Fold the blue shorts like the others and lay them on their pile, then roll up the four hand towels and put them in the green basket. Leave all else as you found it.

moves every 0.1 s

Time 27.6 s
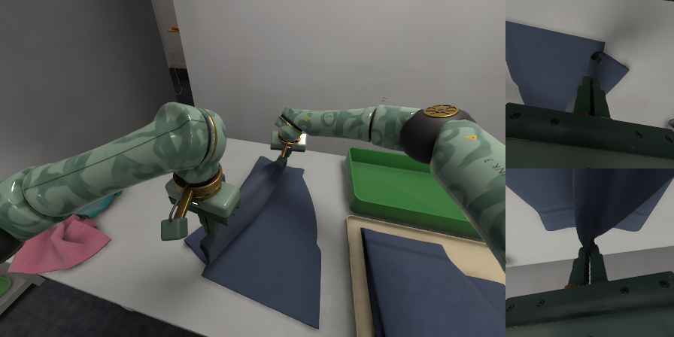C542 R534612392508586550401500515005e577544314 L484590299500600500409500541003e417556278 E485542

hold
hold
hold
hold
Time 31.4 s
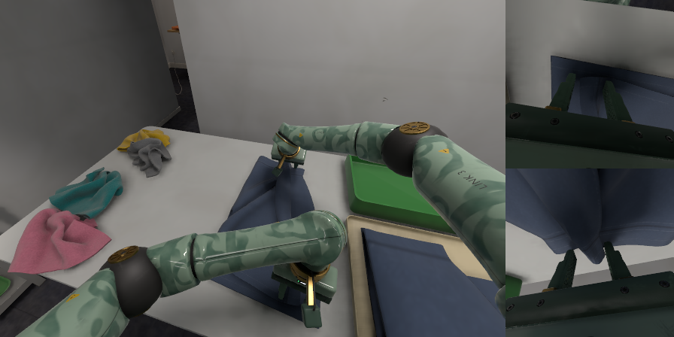C542 R538625392516587547405500532050e572552314 L526627278493599485408500540051e459580273 E485542

R505497496500500500510 L505497499499500500511
R510494494 L507495497
R514493493 L509493496
R513492494 L507492496
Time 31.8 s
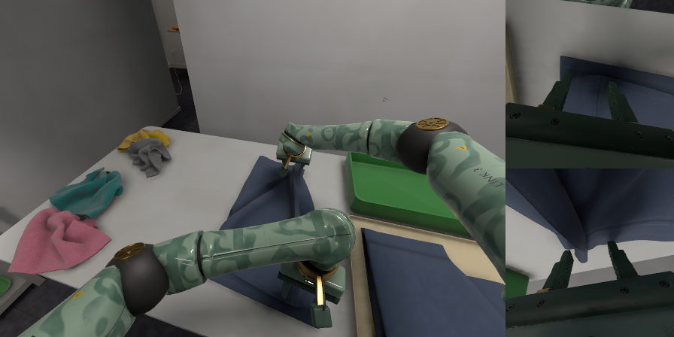C542 R543623390516587547405500532053e578550314 L529625277493598484408500540054e461578273 E485542

R510491495 L504490498
R506487497 L501487499
R505484498 L499484500e498492504
R503483498 L498483500
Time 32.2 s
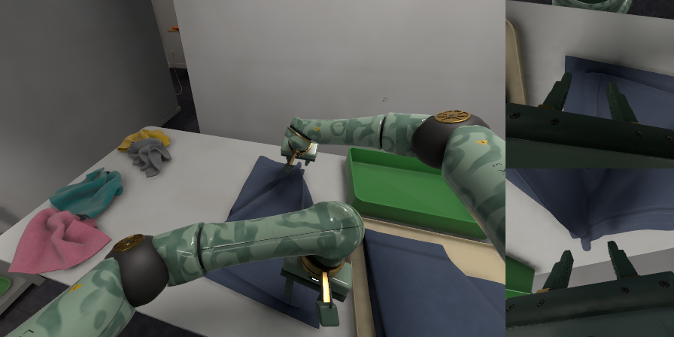C542 R545617388516587547405500532053e582546313 L529619277493598484408500540054e462575275 E485542

R503482498 L497483501
R502483498 L496484501
R500484498 L496485502
R500485497 L495487503
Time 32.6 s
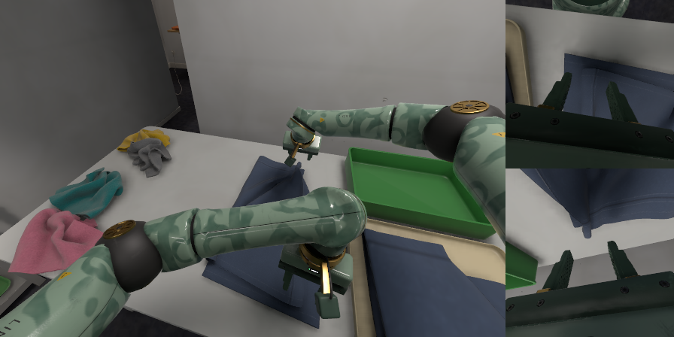C542 R546610388516587547405500532053e585542312 L528613278493598484408500540054e460570278 E485542

R500485496 L493487503
R499486495 L491487503
R497485495 L490487504
R497486494 L489488505
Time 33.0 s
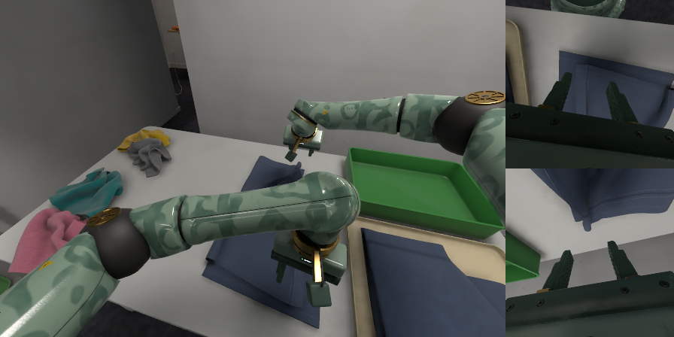C542 R545604386516587547405500532053e586538312 L524608280493598484408500540054e457565280 E485542

R497486493 L488489506e489495503
R496486492 L487489507500500500500
R495486493 L487490506
R496490494 L488492505
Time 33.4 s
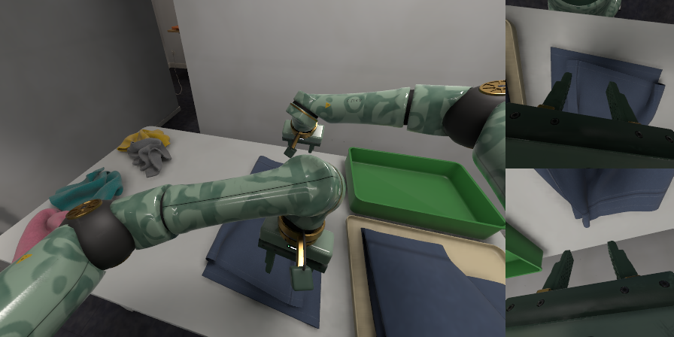C542 R543599383516587547405500532053e588534311 L518603283493598484408500540054e452562281 E485542

R497493495 L492495504
L496497502
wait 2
R500499499
hold
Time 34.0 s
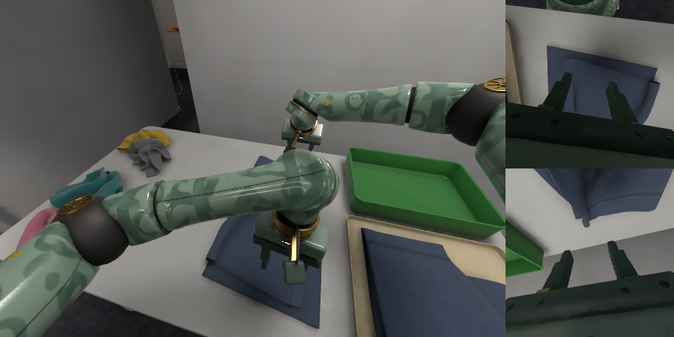C542 R543598382516587547405500532053e588533311 L517602283493598484408500540054e450561282 E485542

hold
hold
R501499499 L500500499
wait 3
B500501497
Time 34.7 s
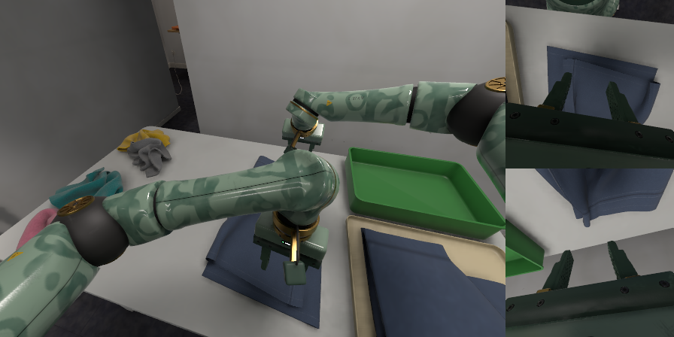C542 R543598382516587547405500532053e588533311 L517603283493598484408500540054e450561282 E485542

B499505487
B499510472
B499516458
B499521447
